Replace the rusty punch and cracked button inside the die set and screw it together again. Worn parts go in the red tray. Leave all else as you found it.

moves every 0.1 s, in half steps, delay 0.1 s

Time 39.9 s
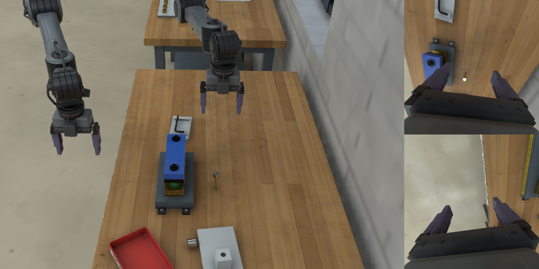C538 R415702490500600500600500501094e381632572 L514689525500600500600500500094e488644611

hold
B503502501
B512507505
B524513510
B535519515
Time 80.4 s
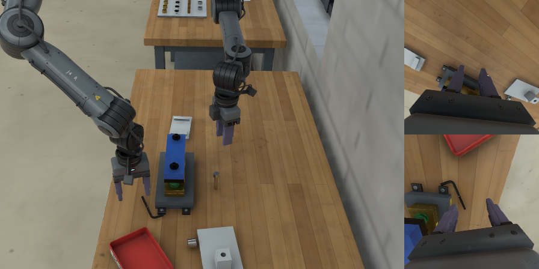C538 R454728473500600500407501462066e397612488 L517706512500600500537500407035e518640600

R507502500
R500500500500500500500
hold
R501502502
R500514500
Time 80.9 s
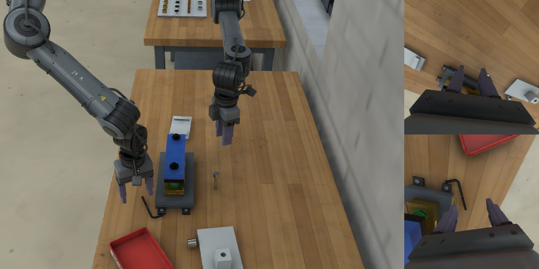C538 R455728473500600500409500459066e398612488 L517706512500600500537500407035e518640600

R500528500
R500536500500498500500
R499536498
R501532497
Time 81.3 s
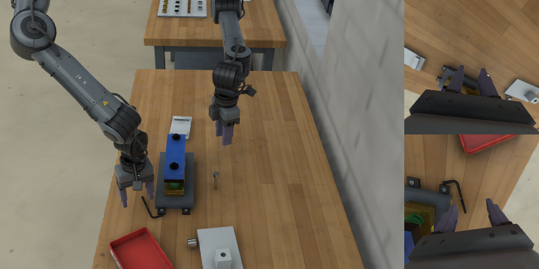C538 R455733473500600501409500458066e401614490 L517706512500600500537500407035e518640600

R501528497
R502516499
hold
hold
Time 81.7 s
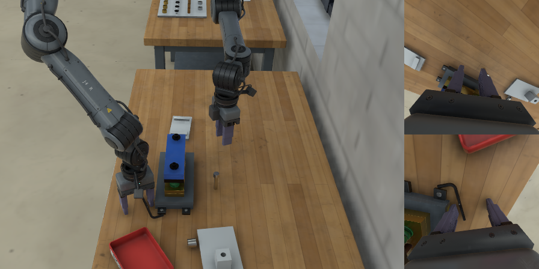C538 R455739472500600501409501458066e406617493 L517706512500600500537500407035e518640600

R498500501500500500460
R500500500500500500460
R500500500500500500460
R500500500
R500500500500500500460
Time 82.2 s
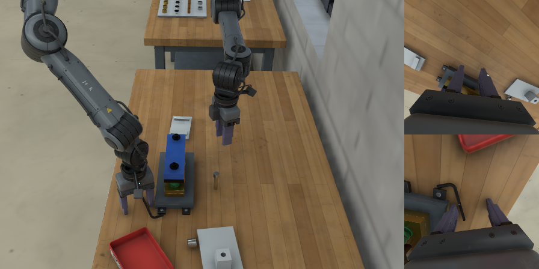C538 R455739473500600501409501458056e406617493 L517706512500600500537500407035e518640600

R500500500498500501460
R500500500498500501466
R500500500500500500500
hold
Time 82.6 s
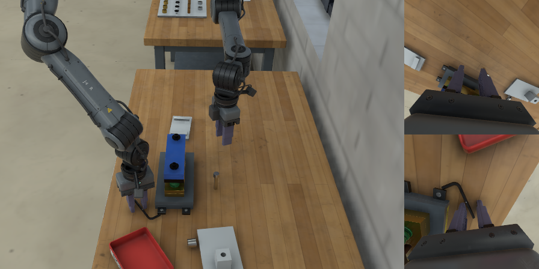C538 R455739472500600500409500458015e406617493 L517706512500600500537500407035e518640600

hold
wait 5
R502500499
hold
R500500500
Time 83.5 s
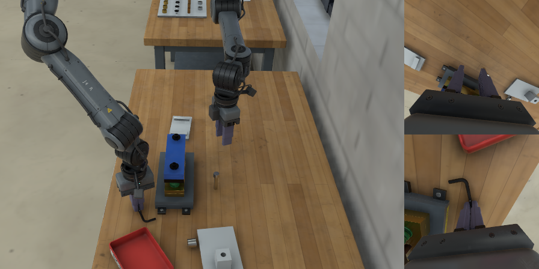C538 R455739472500600500409500458006e406617493 L516706512500600500537500407035e518640600

hold
R500496500 L496498501500498500500
R500472500501502497500 L478488500497486502500
R501446502501512494500 L456474498492470505500
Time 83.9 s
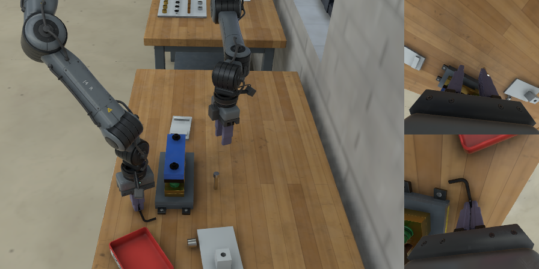C538 R455737473501600500409501458006e403616492 L515705513499600499542500409035e518640601

R503434508503542483500e419478482 L427458495486450512500
R511432517507572471500 L410446497485438517500
R511440521515588464500 L398442498485432522500
R513452523521594460500 L397442496485430524500
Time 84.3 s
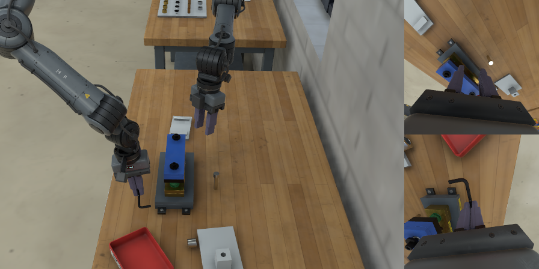C538 R457722475520598501402520505006e382614492 L496694512491599486577498436035e521637607

R516456521529594460500 L397440493487432528500
R514456522536592460500 L397440493489434531500
R513456520541588461500 L401448491492436532500
R513456520549584461500 L412464493495444529500
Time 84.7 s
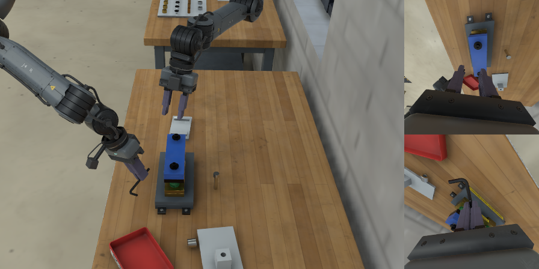C538 R460712480549587501439533572006e363618505 L474682510481594471597514481035e540638597

R513456520556580461500e448514556 L434488491497462521500
R510456522562576459500 L455508489497478514500
R510454522567570461500 L476510492
R510454522573566462500 L493504500499498503500
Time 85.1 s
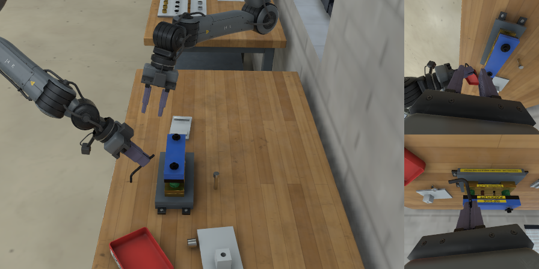C538 R462702485573568501498500600006e353622518 L463681508477591464597525501035e543640585

R511452521577560461500
R510452522582554461500
R509452521585546461500
R509454521586540463500
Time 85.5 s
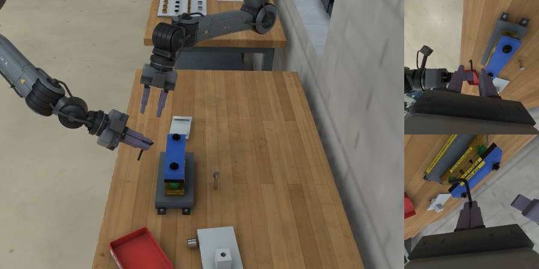C538 R464691489590543501528439574006e349625530 L463681508477590464597525501035e543640586

R508462516573530469500
R506472513554518477500
R502486506530508487500
hold
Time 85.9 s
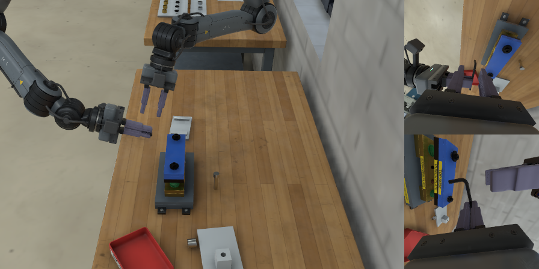C538 R465685492597526501524410537006e350628537 L463681508477590464597525501035e543640586

hold
hold
R500498500500500500500 L498516494
L500530488
R500500500 L497534488
